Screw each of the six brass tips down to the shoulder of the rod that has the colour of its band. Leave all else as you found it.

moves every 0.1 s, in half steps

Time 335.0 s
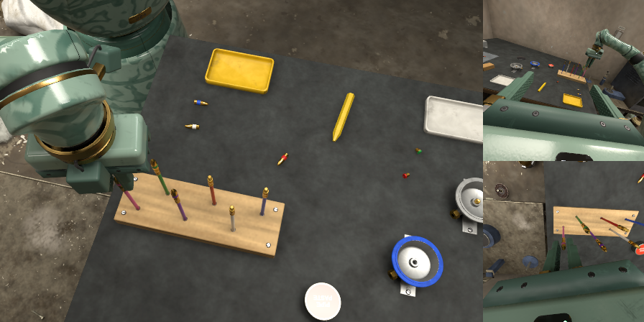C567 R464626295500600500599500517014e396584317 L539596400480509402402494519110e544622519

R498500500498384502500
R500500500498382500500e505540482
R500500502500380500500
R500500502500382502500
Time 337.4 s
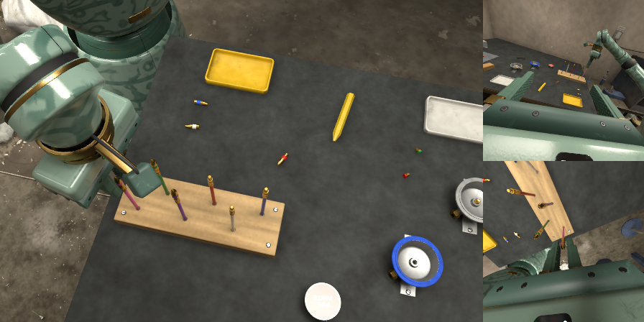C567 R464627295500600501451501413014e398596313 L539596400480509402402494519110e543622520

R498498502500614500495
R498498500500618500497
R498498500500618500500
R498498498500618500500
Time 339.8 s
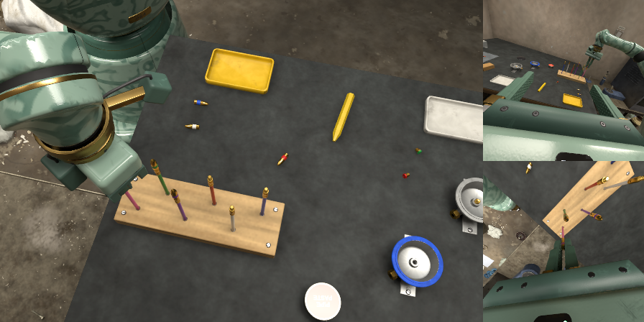C567 R464627295500600500571499430007e396577321 L539596400480509402402494519110e543622520

R498498502500504500500
hold
R498494502500500500511
R500478502
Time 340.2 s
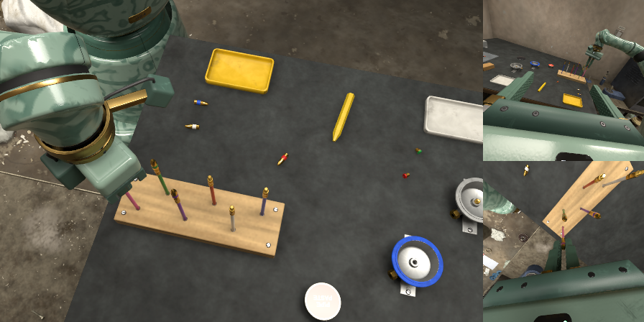C567 R464626295500600500570500428018e396576322 L539596400480509402402494519110e543622520

R506458506
R525444513500498500500e534486510
R545440523500496500500e550514495
R566462532500494500500e565526492
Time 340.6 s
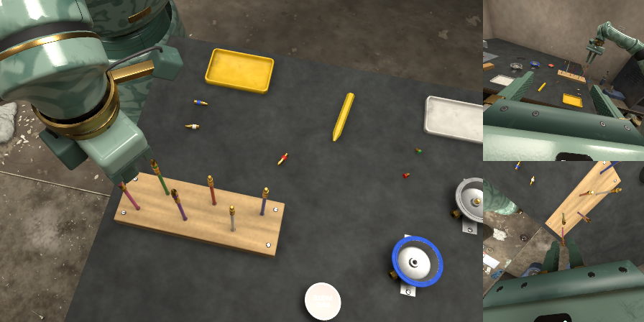C567 R469616297500600500571500429018e402575323 L539596400481509402402494519110e543622520

R580492537500494500500e576520500
R588516539500494500500
R588532541500494500500
R584542537
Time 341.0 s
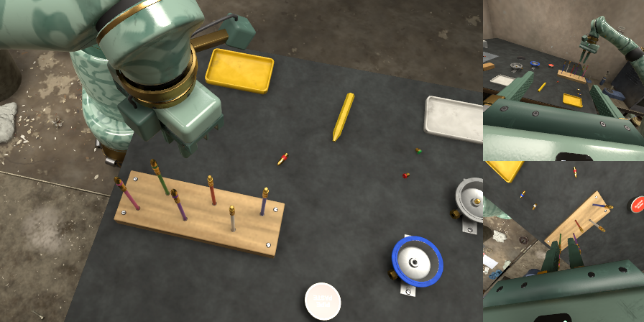C567 R486618305500600500574500432018e418579324 L539596400481509402402494519110e544622519

R582548535500496498500
R580552535500494498500
R578556532500494500500
R576560530500494500500
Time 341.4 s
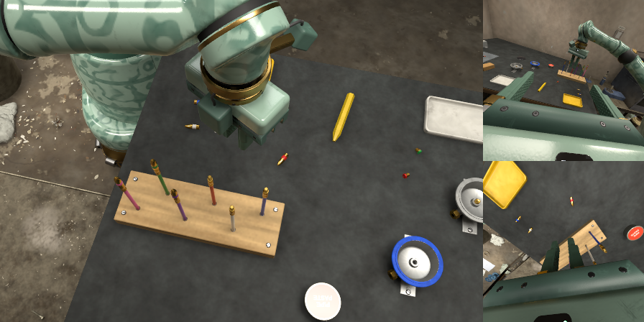C567 R503629312499600501576501435018e433585328 L539596400481509402402494519110e544622519

R575562528500494498500
R567558524498494498500
R553550517498496498500
R539540510498496498500
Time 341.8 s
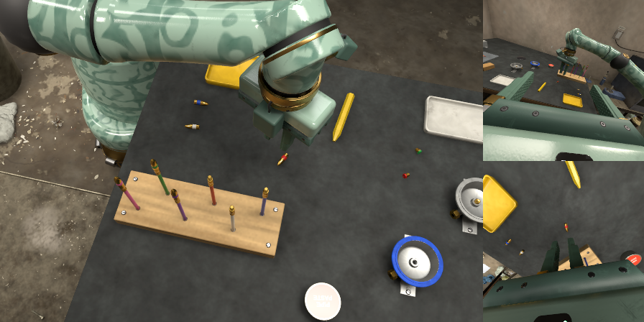C567 R517641317499600501578501437018e447593334 L539596400481509402402494519110e544622519

R528530502
R516518499500498498500
hold
hold
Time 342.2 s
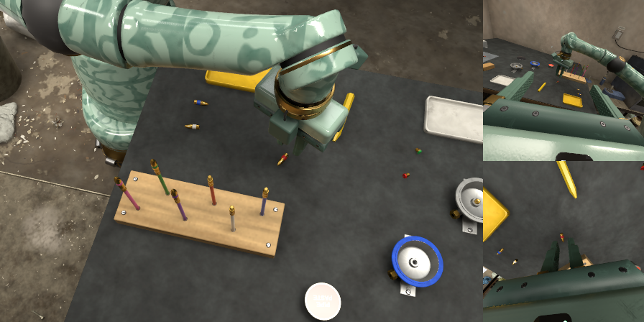C567 R521645317500600501579500439018e451597337 L539596400480509402402494519110e544622519

hold
hold
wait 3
R498508500
R496518500
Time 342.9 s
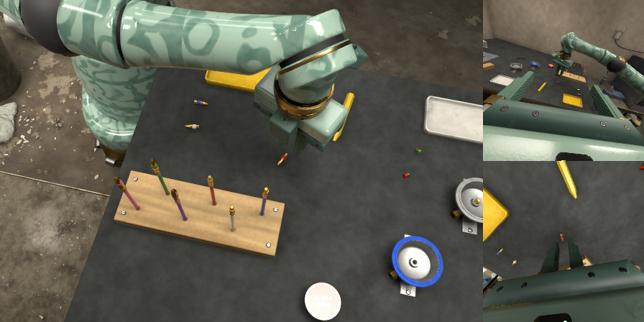C567 R521646317500600501579500439018e451597337 L539596400480509402402494519110e544622519

R494530500
R492538502498500502500
R494540502
R496534502
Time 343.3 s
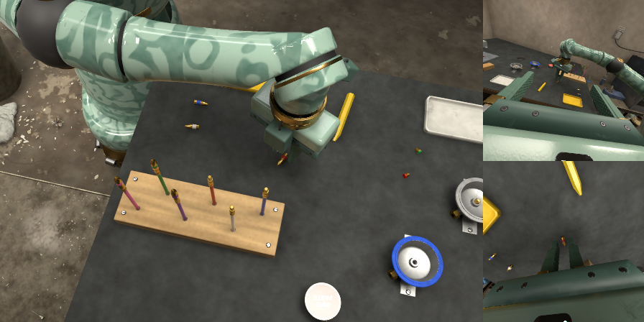C567 R519652317499600500579500439018e449600334 L539596400480509402402494519110e544622519

R498526502
R498522502
R498516500
R498512500
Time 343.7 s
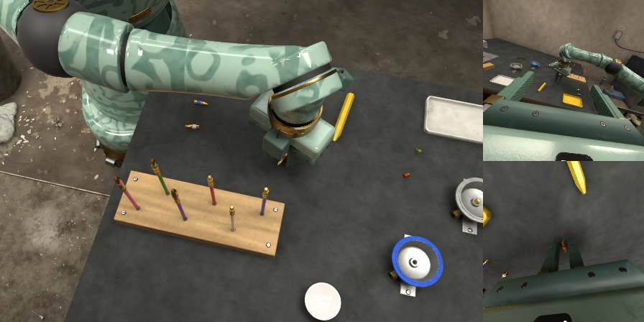C567 R519658317500600500579500439018e448602333 L539596400480509402402494519110e544622519

hold
hold
R500508500500500500495
hold
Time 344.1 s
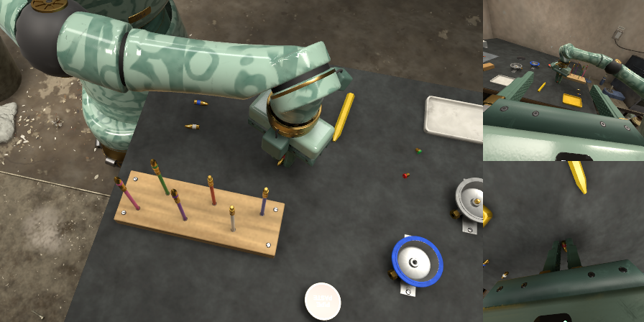C567 R519658317500600500579500439013e448603332 L539596400480509402402494519110e544622519

R500508498500500500496
hold
R500508498500500500497
hold
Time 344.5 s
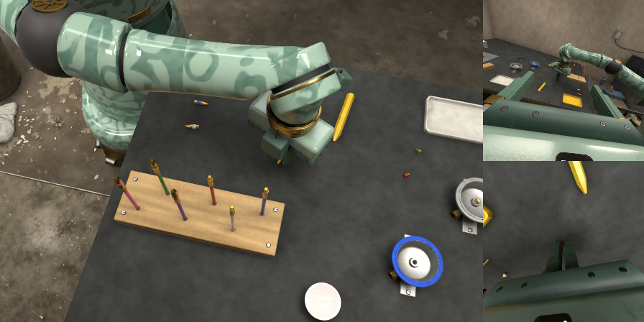C567 R519658318500600501579501439007e448603332 L539596400480509402402494519110e543622519

hold
R502508498
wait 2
R492484502
R480456503496496498500
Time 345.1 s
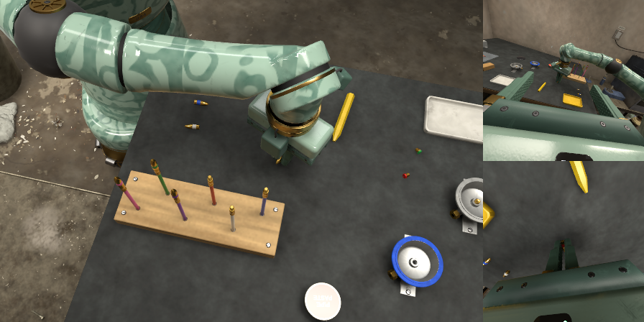C567 R518657318499600501579501439007e448602332 L539596400480509402402494519110e544622519

R466424498483482489500
R454410495467466478500
R447408485452452471500
R445410475438444470500
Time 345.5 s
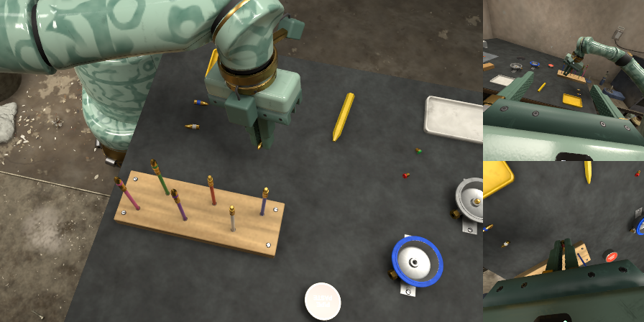C567 R509638315519595475590473465007e429589323 L539596400480509402402494519110e543622519

R446418469425440474500
R448426467419442479500
R452436465415448485500
R454444461408454489500
